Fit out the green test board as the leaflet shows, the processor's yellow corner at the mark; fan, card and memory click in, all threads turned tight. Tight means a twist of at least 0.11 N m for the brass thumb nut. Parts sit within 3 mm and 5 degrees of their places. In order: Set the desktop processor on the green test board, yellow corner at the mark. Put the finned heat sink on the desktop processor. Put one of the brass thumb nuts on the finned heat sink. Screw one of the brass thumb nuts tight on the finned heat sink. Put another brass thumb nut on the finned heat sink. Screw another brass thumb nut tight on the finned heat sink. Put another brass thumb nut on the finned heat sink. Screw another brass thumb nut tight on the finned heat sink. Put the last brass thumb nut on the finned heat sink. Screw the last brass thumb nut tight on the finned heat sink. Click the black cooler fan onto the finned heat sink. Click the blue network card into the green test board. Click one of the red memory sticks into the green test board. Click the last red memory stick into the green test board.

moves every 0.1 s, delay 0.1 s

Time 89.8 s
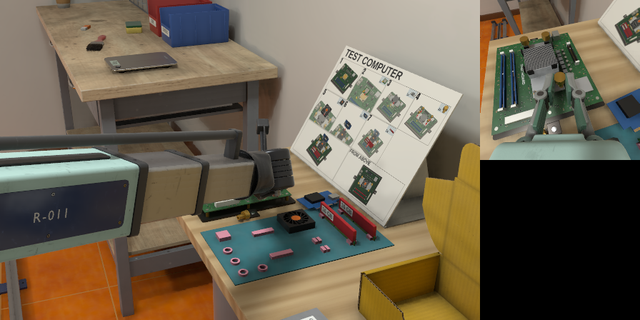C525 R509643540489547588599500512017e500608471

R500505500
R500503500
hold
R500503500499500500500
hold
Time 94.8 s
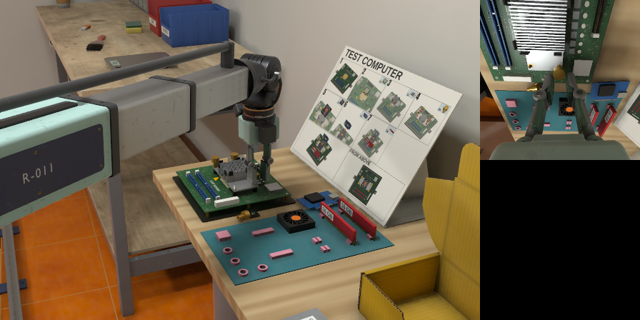C525 R511642540500600500589500545019e499583518

R486500525
R490500510
R501500488
R510500474
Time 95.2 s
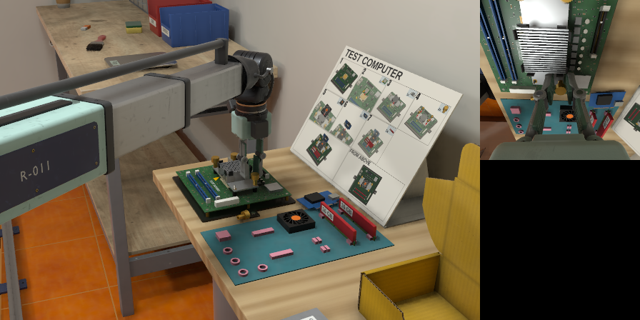C525 R507642545501600500589499545020e496583523

R514500476
R510500489
R499500511
R489500526
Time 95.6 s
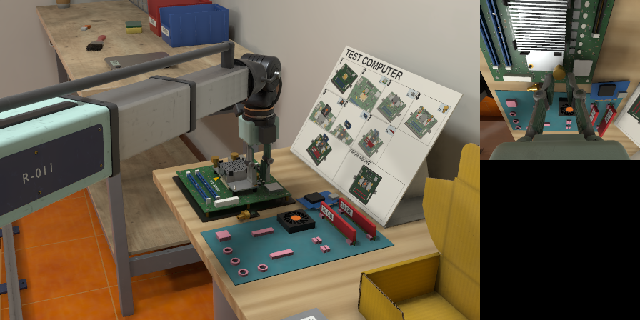C525 R511642540500600500589500545019e499583518

R486500525
R490500510
R501500488
R511500474
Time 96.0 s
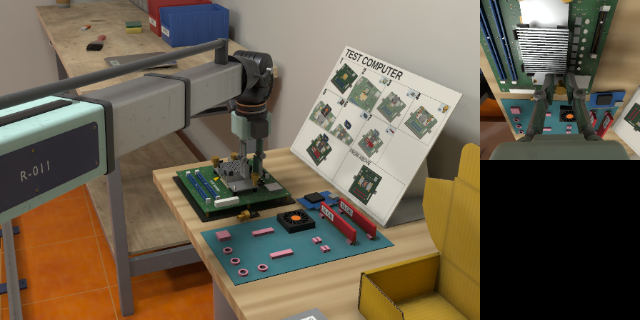C525 R507642546500600500589500545019e496583524

R514500476
R510500489
R499500512
R489500526
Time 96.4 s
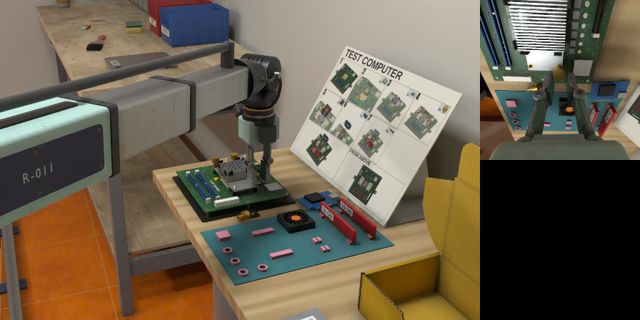C525 R511642540500600500589500545020e499583519

R486500525
R490500510
R501500488
R510500474
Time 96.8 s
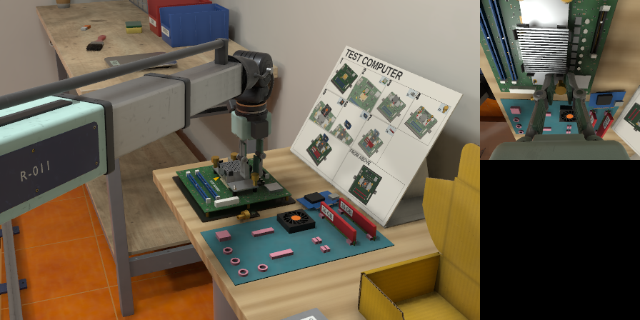C525 R507642546500600500589500545019e496583524

R514500475
R510500489
R499500511
R490500527
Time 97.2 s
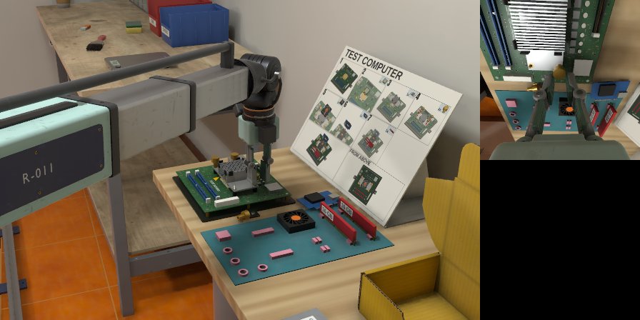C525 R511642540500600500589500545020e499583519

R486500525
R490500511
R501500488
R510500474
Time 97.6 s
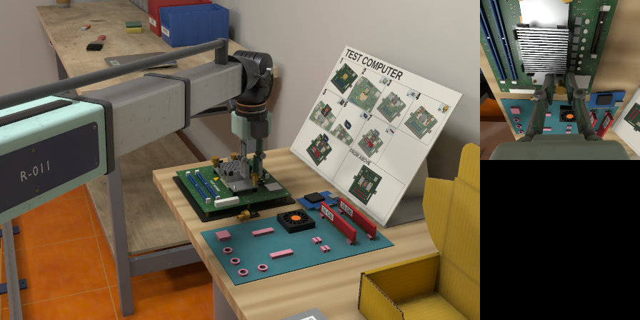C525 R507642546500600500589500545019e496583524

R514500475
R510500489
R499500511
R489500527
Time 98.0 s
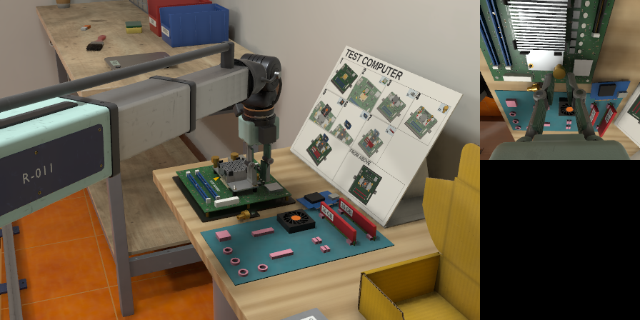C525 R511642540500600500589500545020e499583519

R486500525
R490500511
R501500488
R510500474
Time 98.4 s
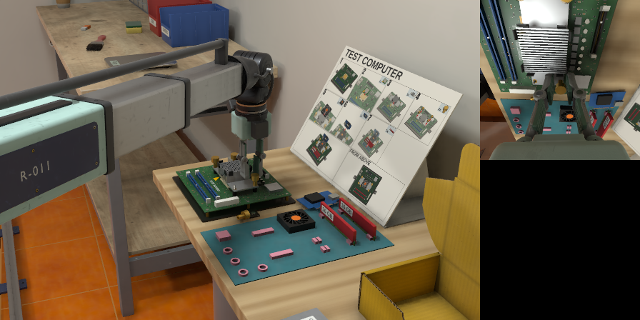C525 R507642546501600500589499545020e496583523

R514500475
R510500489
R499500510
R490500526
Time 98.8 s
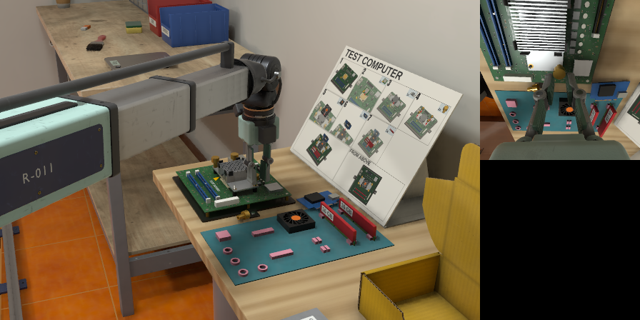C525 R511642540500600500589500545020e499583519

R486500525
R490500512
R501500489
R510500474
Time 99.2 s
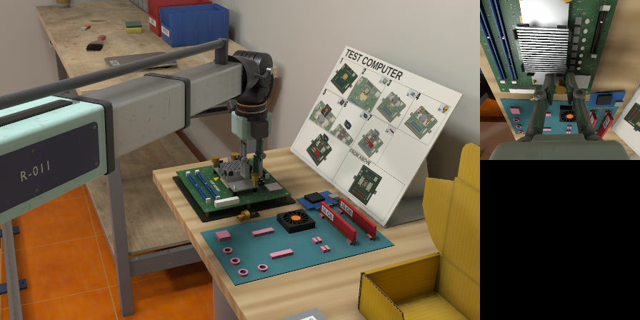C525 R507642546500600500589500545019e496583524

R514500475
R510500488
R499500510
R490500526
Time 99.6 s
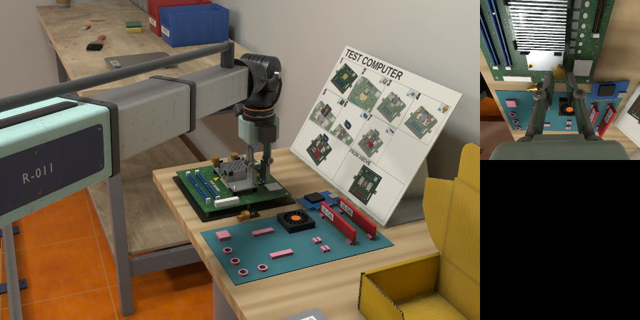C525 R511642540500600500589500545019e499583518

R488500522
R492501509
R500500495
R505500490
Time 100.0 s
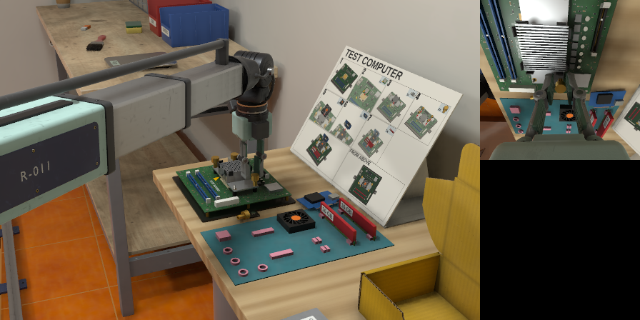C525 R507642545500600500589500545019e496583523

R505500491
hold
hold
hold
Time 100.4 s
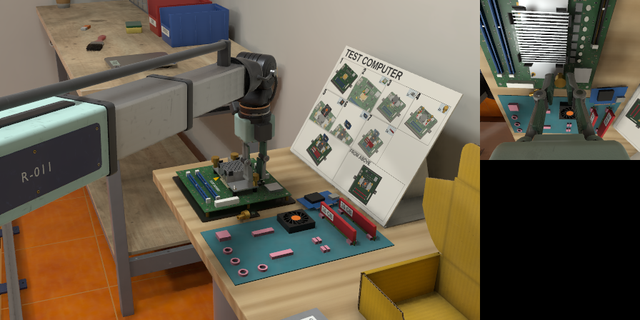C525 R509642543500600500589500545019e497583521

R500500500500500500481
hold
hold
hold
R500500500500504500500
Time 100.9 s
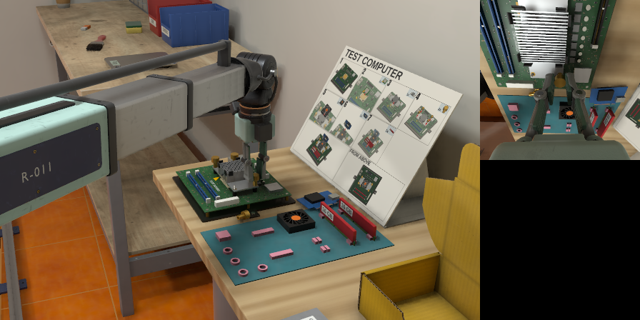C525 R509642543501600500589500545017e497583521

R500500500500523500500
R500500500500545500500
R500500500500561500500
R500500500500567500500
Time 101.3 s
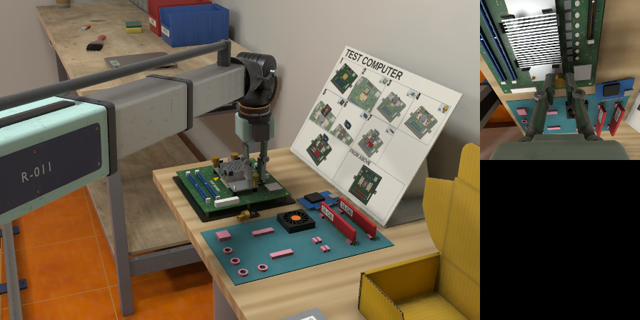C525 R509642543501600500599499514017e497583521

R500500500500568500500
R500500500500569500500
R500500500500569500500
R500500500501565500500
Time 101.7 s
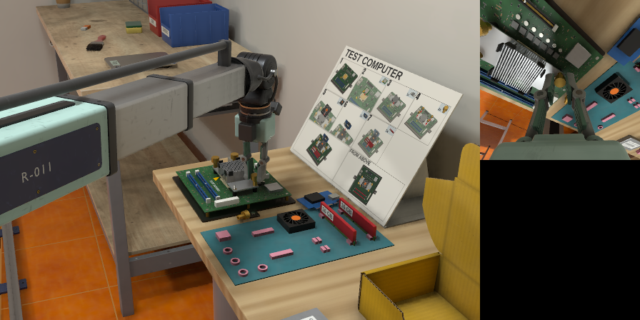C525 R509642543500600499577499436017e497583521

R500500500501545500500
R500500500500523500500
hold
hold
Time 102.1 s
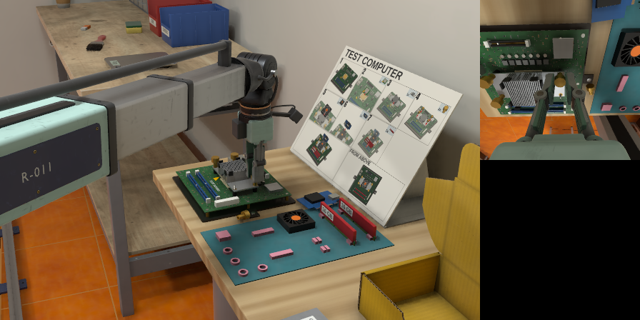C525 R509642543500600500537500407017e497583521

hold
R499500500500523500500
R499500500500542500500
R500500500500539500500
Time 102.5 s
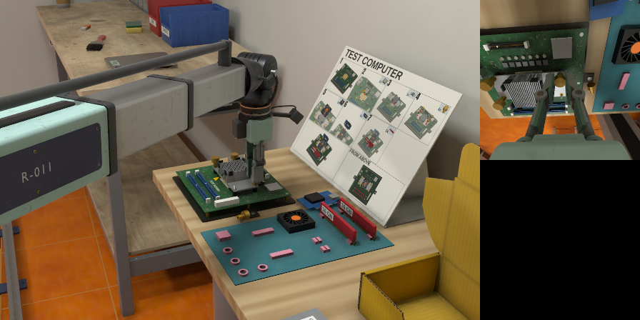C525 R509642543500600499523499403017e497583521

R500500500500522500500
hold
hold
hold
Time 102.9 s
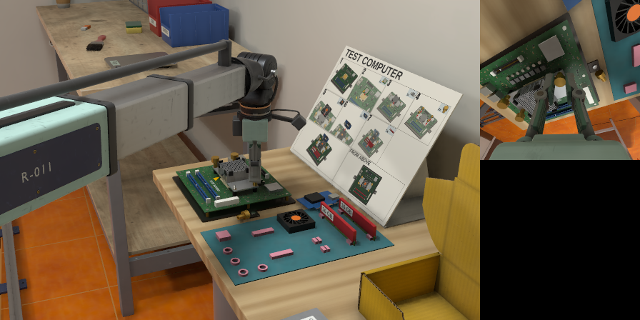C525 R509642543500600499496499400017e497583521

R500500500500500500510
R500500500500500500506
hold
hold
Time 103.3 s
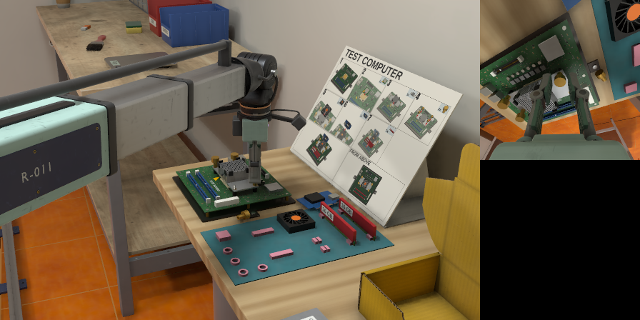C525 R509642543500600499496499400025e497583521

R500500500500497500500
R500500500500479500500
R500500500500458500500
R500500500500443501500
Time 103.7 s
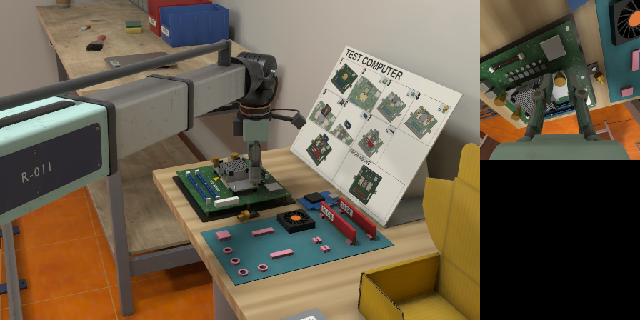C525 R509642543500600499510499401023e497583521

R500500500500438501500
R500500500500437501500
R500500500500441500477
R500500500500459500500
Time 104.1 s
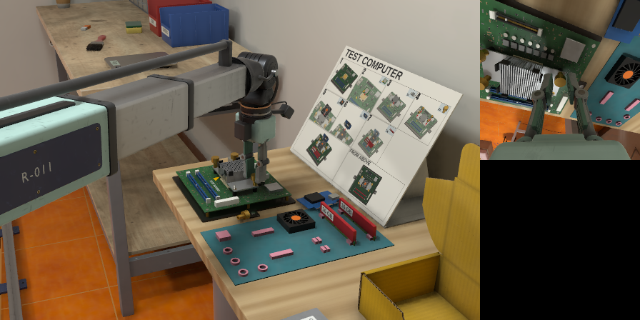C525 R509642543499600499575500434023e498583521

R500501500500479500500
hold
R500501501500502500500
R500501501500520500500
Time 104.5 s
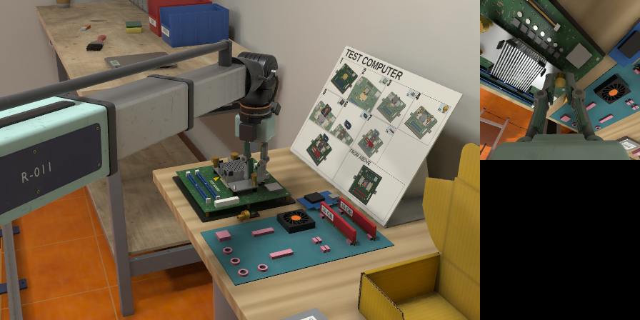C525 R509642543500600499590500457017e498583521

R500501501500540500500
R500501500500554500500
R500500500501559500500
R500500500500560500500
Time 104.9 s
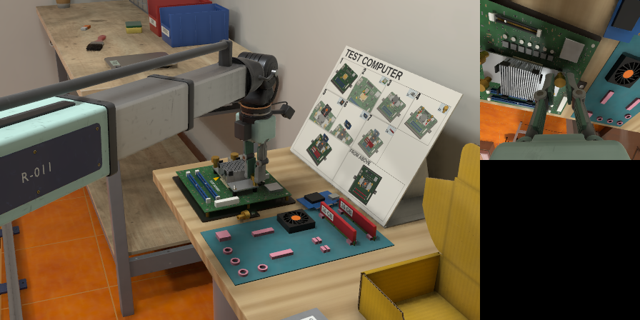C525 R509642543500600499561500421017e498583521

R500500500500560499500
R500500500500560499500
R499500500500560499500
R500500500500560500500
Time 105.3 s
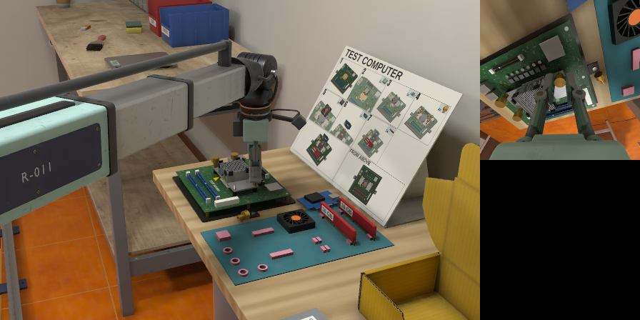C525 R509642543500600500492500400017e497583521

R500500500500560500500
R500500500500560500500
R500500500500560499500
R500500500500560499500
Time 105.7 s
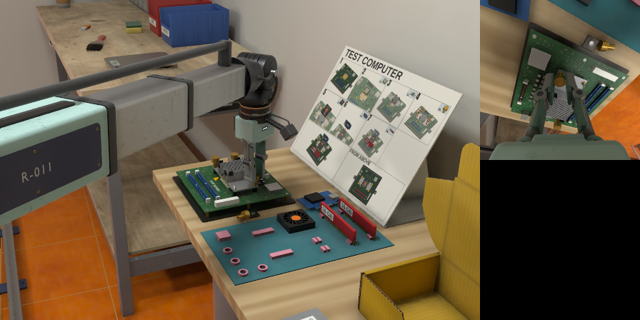C525 R509642543500600500427500431017e497583521

R500500500500556499500
R500500500500539500500
R500500500500520500500
hold
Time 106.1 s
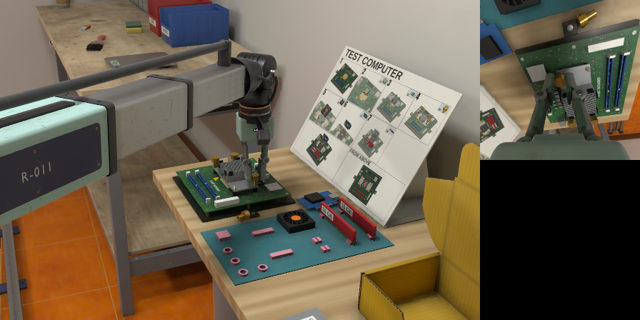C525 R509642543500600499401500483017e497583521

hold
hold
R500500500500501500510
R500500500500501500506
hold
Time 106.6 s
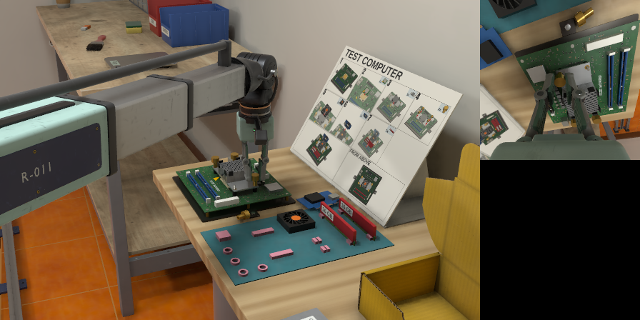C525 R509642543500600499401500486017e497583521

hold
hold
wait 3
R500494499500499500500
R499488498500496500500
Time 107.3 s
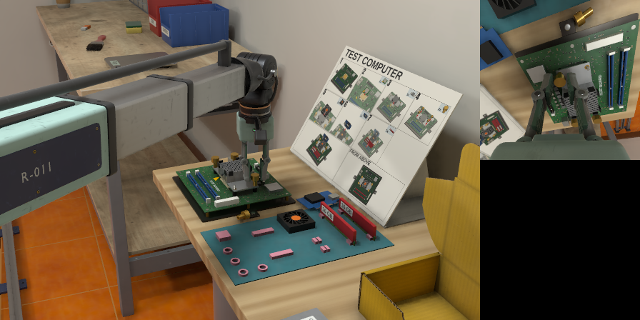C525 R509642543500600499401500487023e497583521

R498483494500487500500
R496483490500475501493
R494489484500460501500
R492496480500449501500
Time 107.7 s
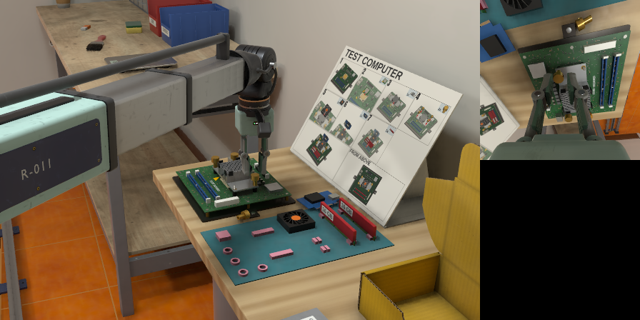C525 R508637540500600499405500467017e496578518

R491502477500443502500
R490504476500441502500
R490504476500440502500
R490504476500439502500
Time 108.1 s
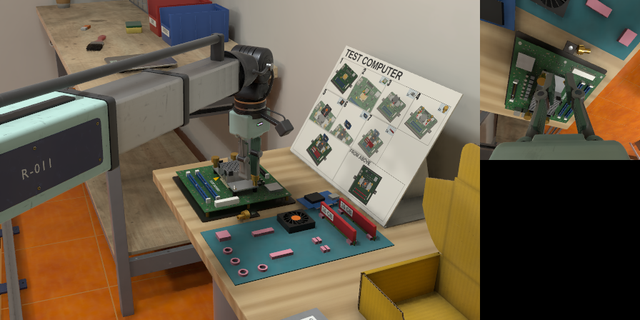C525 R505637532499600499448498415016e493579510

R490505476500439502500
R491508476500440502500
R491512477501443502500
R492516480501449502500
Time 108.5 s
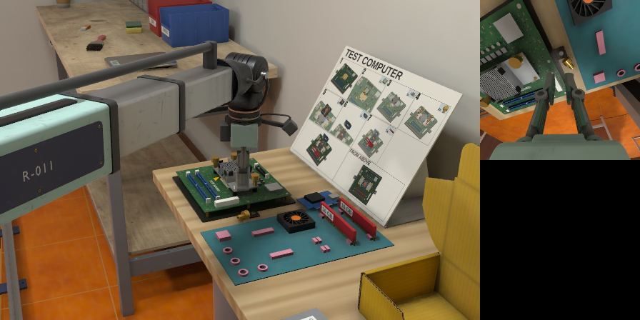C525 R501639524497600498520498402016e491581502

R494518485501462501500
R497516491500476501500
R499510495500488500500
hold
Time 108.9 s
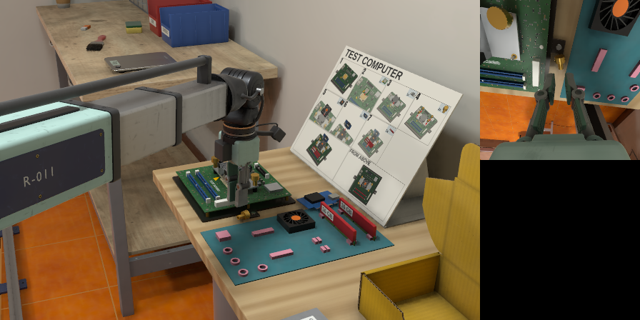C525 R499645519497600498560500420016e489586498

hold
hold
R500502500
R500505501
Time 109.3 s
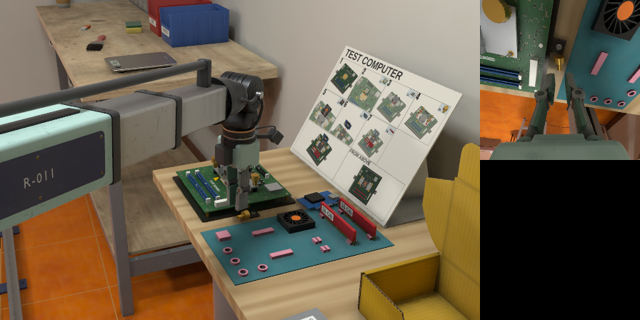C525 R499646518497600498562500421016e489586498

R500510501500501501500
R500515501
R500517500499501501500
R500516500
